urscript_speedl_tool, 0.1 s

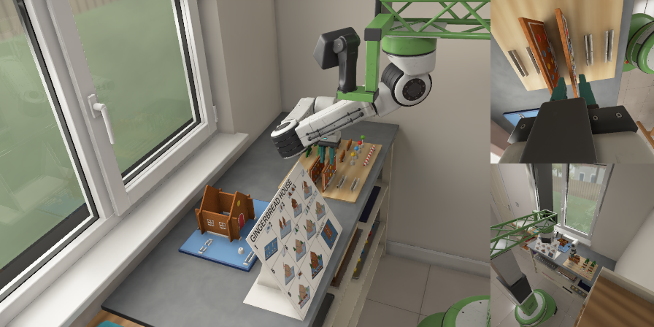R 225 922 1502, 0 100 0, 89 0 -45, 26. Base. Camera 1052, -6 52 85, 99 11 0

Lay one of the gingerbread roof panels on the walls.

speedl(in_tool([-0.001, 0.000, 0.060, 0.00, 0.00, 0.00]), a=5)
rq_move(183)
set_base([0.000, 0.000, 0.00])
